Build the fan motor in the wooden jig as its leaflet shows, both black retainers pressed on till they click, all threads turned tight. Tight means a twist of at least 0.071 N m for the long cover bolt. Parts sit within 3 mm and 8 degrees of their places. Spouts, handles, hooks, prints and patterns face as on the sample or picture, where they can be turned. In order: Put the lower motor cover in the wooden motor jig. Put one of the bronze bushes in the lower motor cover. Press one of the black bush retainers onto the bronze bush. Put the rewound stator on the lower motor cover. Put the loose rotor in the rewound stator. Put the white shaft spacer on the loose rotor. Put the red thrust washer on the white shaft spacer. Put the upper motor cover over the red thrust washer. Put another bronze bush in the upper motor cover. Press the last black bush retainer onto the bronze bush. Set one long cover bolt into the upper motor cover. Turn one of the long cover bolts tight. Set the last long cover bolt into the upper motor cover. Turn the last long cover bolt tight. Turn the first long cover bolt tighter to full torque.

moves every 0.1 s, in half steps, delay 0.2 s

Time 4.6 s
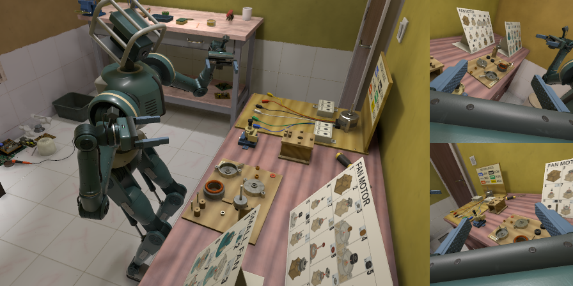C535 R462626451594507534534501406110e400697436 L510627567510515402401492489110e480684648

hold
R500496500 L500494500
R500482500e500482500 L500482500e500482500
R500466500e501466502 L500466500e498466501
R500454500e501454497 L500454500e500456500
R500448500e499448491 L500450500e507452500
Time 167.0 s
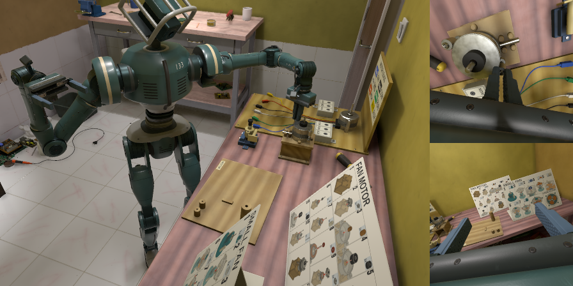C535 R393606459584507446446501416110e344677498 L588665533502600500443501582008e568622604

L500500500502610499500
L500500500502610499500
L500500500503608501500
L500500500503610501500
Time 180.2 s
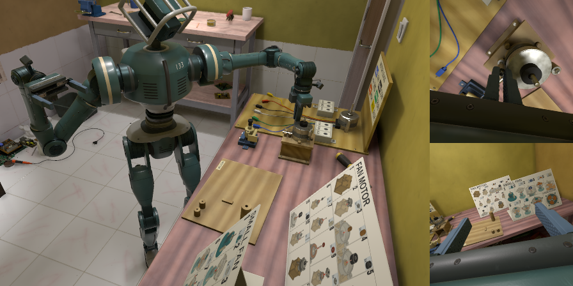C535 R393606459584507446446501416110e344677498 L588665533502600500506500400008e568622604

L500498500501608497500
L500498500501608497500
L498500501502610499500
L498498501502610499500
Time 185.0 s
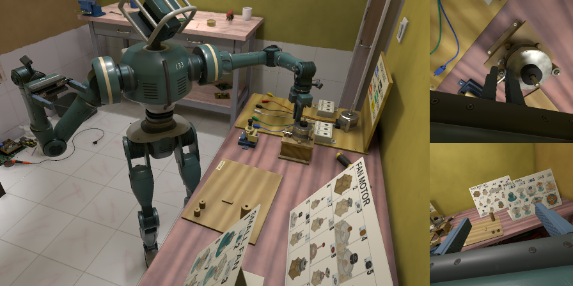C535 R393606459584507446446501416110e344677498 L588665533502600500530499404014e568622605

L500500500498392501500
L500502500498392501500
L500502500498398501500
L500500500500436500500
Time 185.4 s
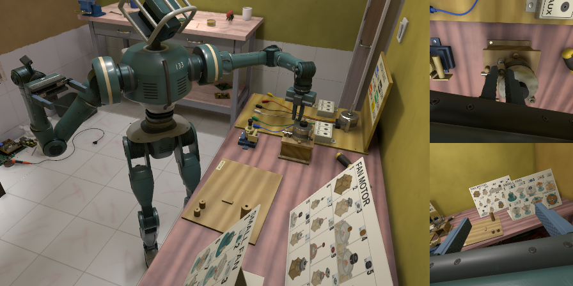C535 R393606459584507446446501416110e344677498 L588665533502600500594498467014e568622605

hold
hold
hold
L500500500500544500486
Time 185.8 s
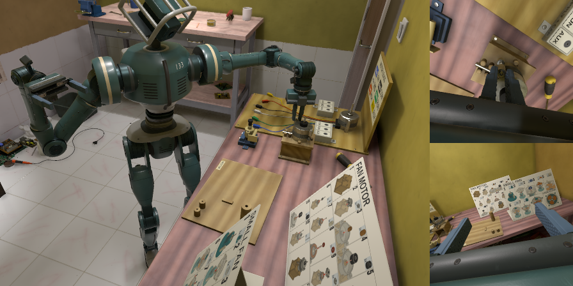C535 R393606459584507446446501416110e344677498 L588665533502600500600498494014e568622605

L500500500501586502500
L500500500503600501500
L500500500502602499500
L500500500500602500500
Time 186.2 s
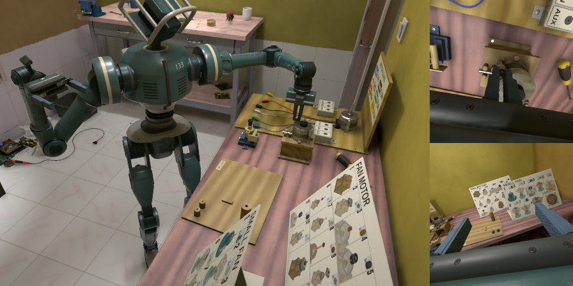C535 R393606459584507446446501416110e344677498 L588665533502600500584499446007e568622604

L500500500502602499500
L500500500502604499500
L500500500502602499500
L500500500502604499500
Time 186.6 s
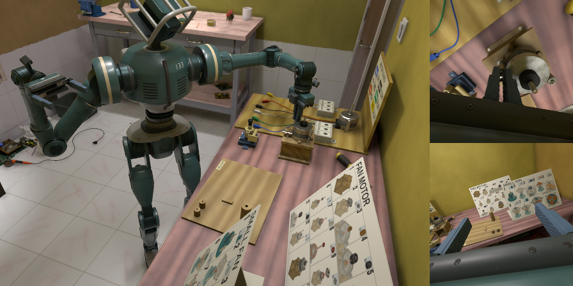C535 R393606459584507446446501416110e344677498 L588665533501600500522500402007e568622604

L500500500502602499500
L500500500502602499500
L500500500502602499500
L500500500501602497500
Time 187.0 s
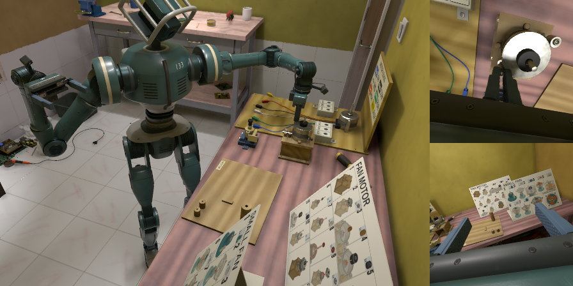C535 R393606459584507446446501416110e344677498 L588665533501600500455500411007e568622604

L500500500501602497500
L500500500502602499500
L500500500502604499500
L500500500501604497500
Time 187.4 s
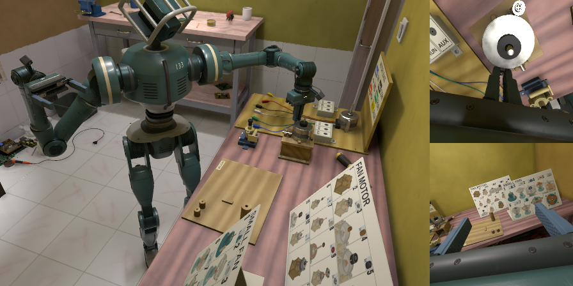C535 R393606459584507446446501416110e344677498 L588665533501600500405501468007e568622605

L501500502501602497500
L501500502502600499500
L501500502502602499500
L501500502502604499500
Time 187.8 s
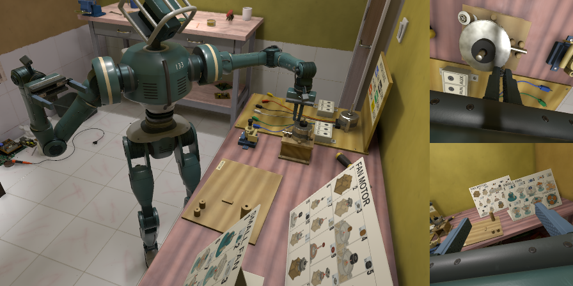C535 R393606459584507446446502416110e344677498 L588665533501600500410501544007e568622604

L499500503501596497500
L499500503501558497500
L501500502502522499500
hold
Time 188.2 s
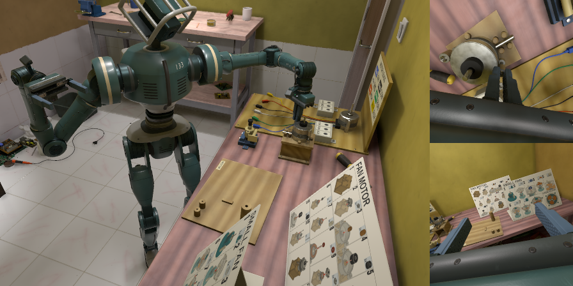C535 R393606459584507446446502416110e344677498 L588665533501600500461501592007e568622605

hold
L501500502502534499500
L501500502502570499500
L501500502502582499500
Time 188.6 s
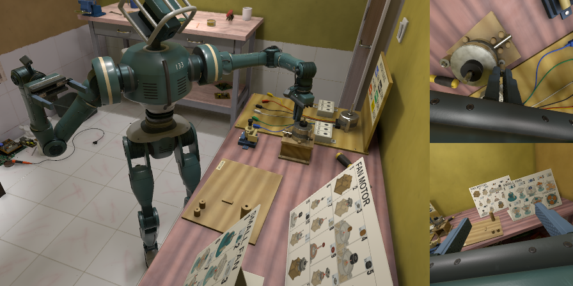C535 R393606459584507446446502416110e344677498 L588665533501600500475500597007e568623604

L501500502501576497500
L501500502501548497500
hold
hold
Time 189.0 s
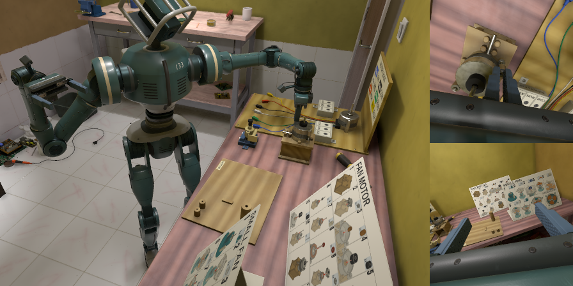C535 R393606459584507446446502416110e344677498 L588665533501600500525500597007e568622604

hold
L501500502502534499500
L501500502502570499500
L501500502502582499500
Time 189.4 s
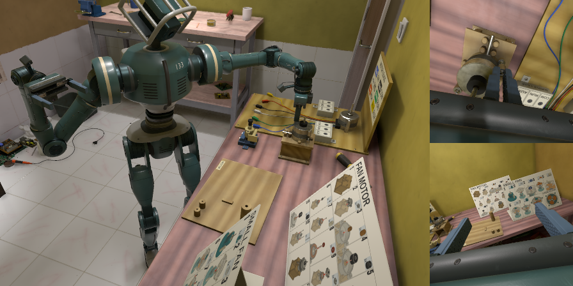C535 R393606459584507446446502416110e344677498 L588665533501600500530500595007e568622604

L501500502502578499500
L501500502502548499500
hold
hold
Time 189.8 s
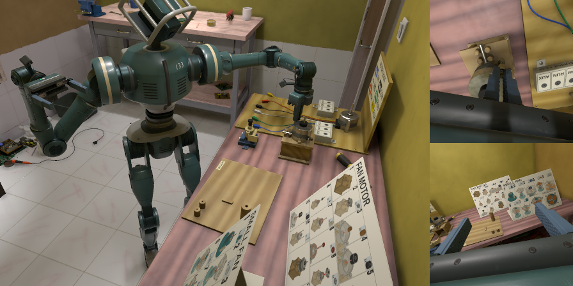C535 R393606459584507446446502416110e344677498 L588665533501600500576499565007e568622604

L501500502500456500510
L501500502500410500507
L500500500500396500500
L499500498498396501500
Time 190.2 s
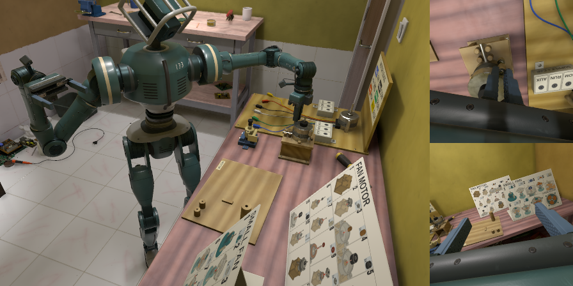C535 R393606459584507447446501416110e344677498 L588665533501600500561499579014e568622604

L500500500498394501500
L500500500498394501500
L500500500498396501500
L500500500498394501500
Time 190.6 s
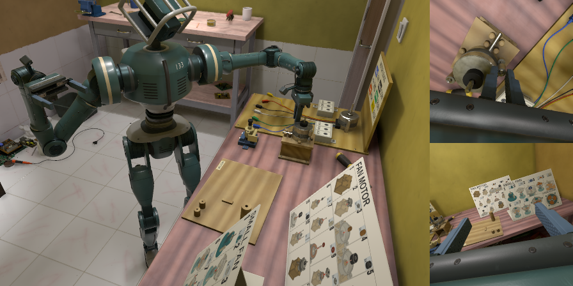C535 R393606459584507446446501416110e344677498 L588665533501600500486500599014e568622604

L498500501500394500500
L498500501500394500500
L499500498498394501500
L500500500498400501500
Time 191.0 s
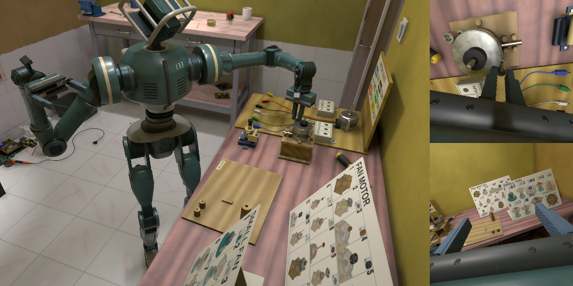C535 R393606459584507446446501416110e344677498 L588665533502600500419501558014e568622605

L500500500498438501500
hold
L500502500500496500500
hold
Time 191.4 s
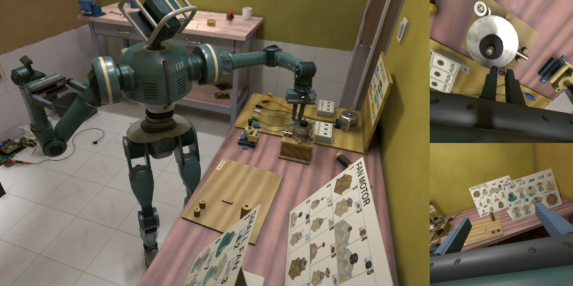C535 R393606459584507446446501416110e344677498 L588665533501600500400501504014e568622605

hold
L500500500500536500486
L500500500502570499500
L502500499502580499500
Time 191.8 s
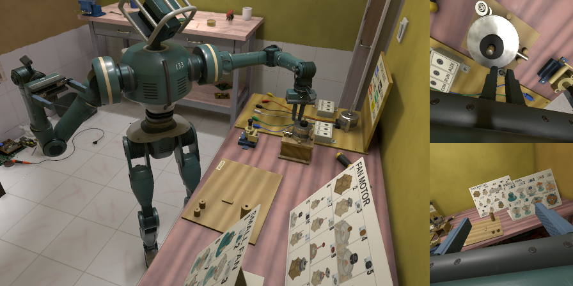C535 R393606459584507446446501416110e344677498 L588665533501600500400501507014e568622605

L502500499500580500500
L500500500500582500500
L500500500502574499500
L500500500502546499500
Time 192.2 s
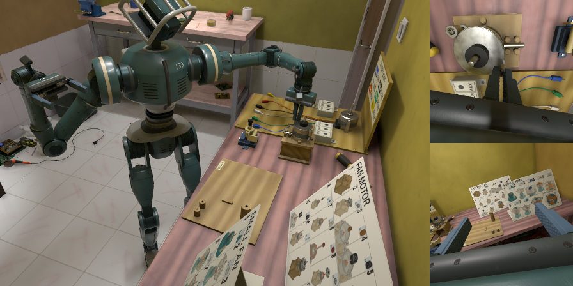C535 R393606459584507446446501416110e344677498 L588665533501600500428501569007e568622605

hold
hold
hold
L498500501500540500508
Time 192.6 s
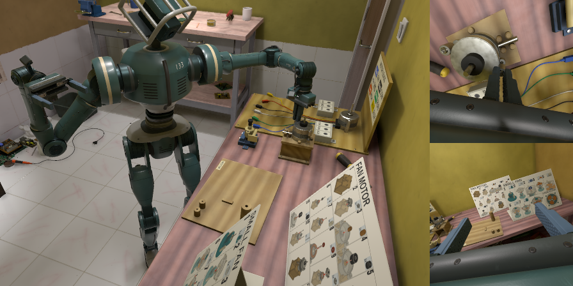C535 R393606459584507446446501416110e344677498 L588665533501600500443501582007e568622604

L498500501502578499500
L500500500502590499500
L500500500502590499500
L500500500502590499500
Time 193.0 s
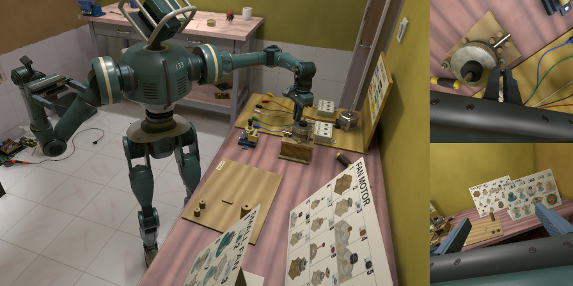C535 R393606459584507446446501416110e344677498 L588665533502600500478500597008e568622605

L498500501502592499500
L499500503503592501500
L501500502503592501500
L501500502502592499500
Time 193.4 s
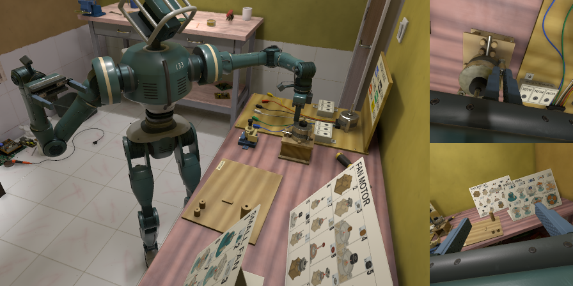C535 R393606459584507446446501416110e344677498 L588665533502600500545499589008e568622604

L501500502501586497500
L501500502502552499500
hold
L501500502500504500500
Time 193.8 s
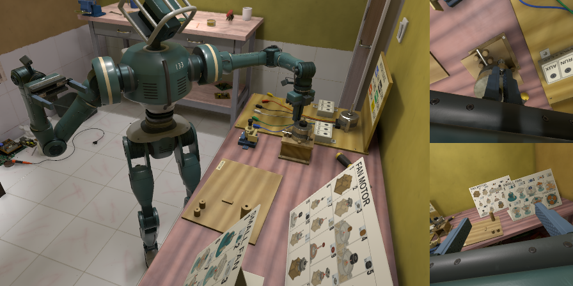C535 R393606459584507446446502416110e344677498 L588665533502600500589498545008e568622605

hold
hold
L501500502500456500510
L501500502500412500506
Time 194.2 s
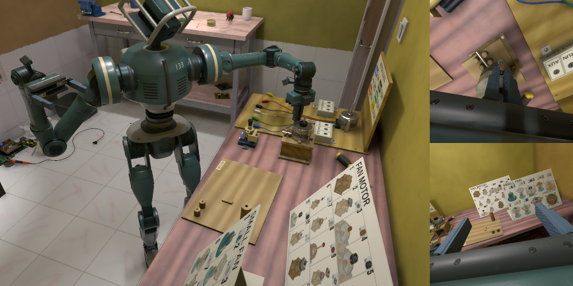C535 R393606459584507446446502416110e344677498 L588665533502600500591498541008e568622604

L500500500498398501500
L500500500498398501500
L500500500498398501500
L500500500498398501500
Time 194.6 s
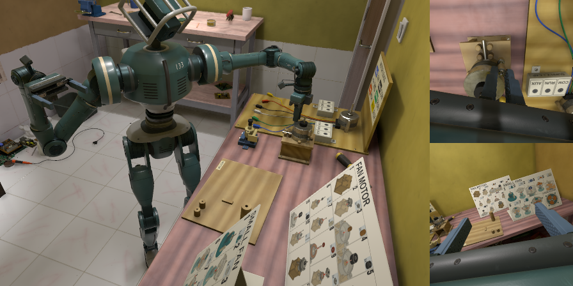C535 R393606459584507447446501416110e344677498 L588665533502600500551499586014e568622604

L500500500498398501500
L500500500498398501500
L500500500498400501500
L500500500498400501500
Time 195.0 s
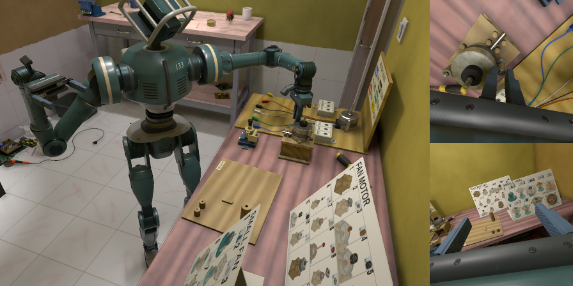C535 R393606459584507446446501416110e344677498 L588665533501600500475500597014e568622605

L500500500498400501500
L500500500498398501500
L500500500498398501500
L500500500498398501500
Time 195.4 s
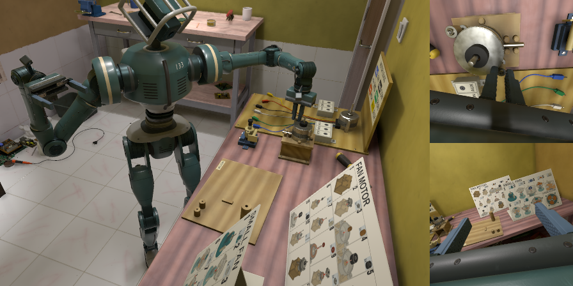C535 R393606459584507446446501416110e344677498 L588665533501600500415501552014e568622605

L500500500500398500500
L500500500501398502500
L499500498498396501500
L500500500498398501500
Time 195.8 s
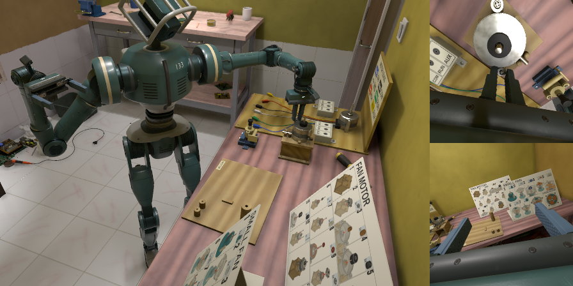C535 R393606459584507446446501416110e344677498 L588665533502600500403502477014e568621605

L500500500498400501500
L500500500498400501500
L500500500500398500500
L500500500500406500500
